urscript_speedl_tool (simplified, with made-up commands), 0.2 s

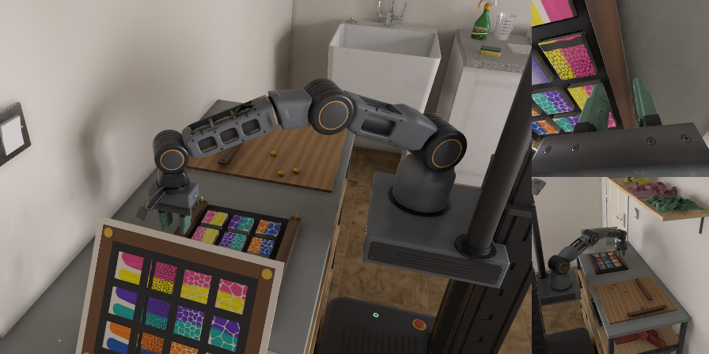R -177 669 836, 0 100 0, -97 0 25, 33. Base. Camera 737, 2 54 84, 100 -4 0

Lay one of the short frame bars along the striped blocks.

speedl(in_tool([-0.203, 0.002, -0.068, 0.03, 0.08, 0.00]), a=5)
rq_move(151)
set_base([0.000, 0.000, 0.00])
